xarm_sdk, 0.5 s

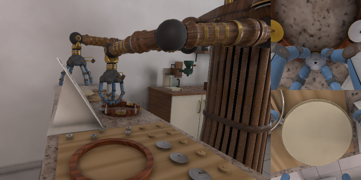R 800 -486 992, 0 0 -100, 89 45 0, 195, tips 0 -110 179, 109 0 179, 0 109 179, -109 0 179. L 631 -225 910, -1 0 -100, 46 89 0, 39, tips 0 29 179, 30 0 179, 1 -30 179, -29 0 178. Base. Camera 864 655 1121, -39 -91 -16, -92 39 3
right.set_servo_cartesian([799.6, -485.9, 991.9, -179.9, 0.1, 116.6])
right.set_gripper_position(850)
right.move_thumb(0.0, -109.6, 178.9)
right.move_index(109.4, 0.0, 179.0)
right.move_middle(0.0, 109.4, 179.0)
right.move_ring(-109.4, 0.0, 179.0)
left.set_servo_cartesian([630.6, -225.1, 910.1, -179.8, -0.3, 152.8])
left.set_gripper_position(170)
left.move_thumb(0.0, 28.8, 178.9)
left.move_index(30.0, 0.3, 178.5)
left.move_middle(0.7, -29.8, 179.2)
left.move_ring(-29.3, 0.1, 178.2)
base.move(0.0, 0.0, 0.0)

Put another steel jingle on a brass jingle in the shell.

right.set_servo_cartesian([799.6, -485.7, 991.9, -179.9, 0.1, 116.6])
left.set_servo_cartesian([630.1, -225.0, 899.5, -179.8, -0.2, 152.8])
left.set_gripper_position(104)
left.move_thumb(0.0, 19.3, 174.6)
left.move_index(17.9, 1.9, 173.5)
left.move_middle(-0.4, -15.7, 172.9)
left.move_ring(-18.4, 0.1, 173.4)
